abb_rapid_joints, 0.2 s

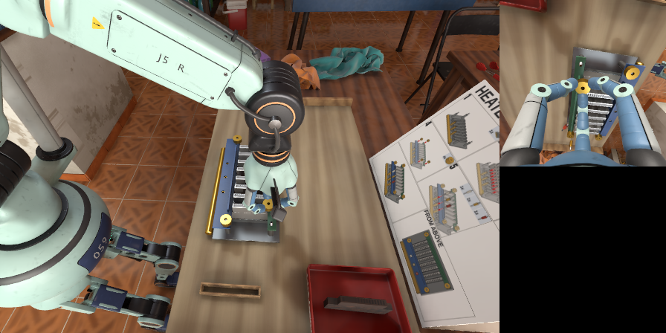R joints -2 20 92 0 57 -156, 498 20 123, 0 1 -100, -93 38 0, 19, tips 0 -17 147, 16 9 147, -15 9 146. Torso joints 217. Base. Camera 488 -249 566, -6 63 -77, 100 5 -3
MoveAbsJ [-2.1,20.4,92.2,0.0,57.2,-155.9], vmax, fine, tool0;
g_MoveTo 18.8;
Set_thumb [0.0,-17.2,146.9];
Set_index [15.9,8.7,146.7];
Set_middle [-14.6,8.5,146.4];
Set_torso [217.5];
Set_base [0.0,0.0,0.0];

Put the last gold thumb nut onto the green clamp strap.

MoveAbsJ [0.3,22.0,91.5,-0.1,56.2,-165.0], vmax, fine, tool0;
g_MoveTo 4.4;
Set_thumb [0.0,-7.1,142.7];
Set_index [5.6,1.7,141.0];
Set_middle [-4.4,1.9,141.1];
Set_base [0.0,0.1,0.0];
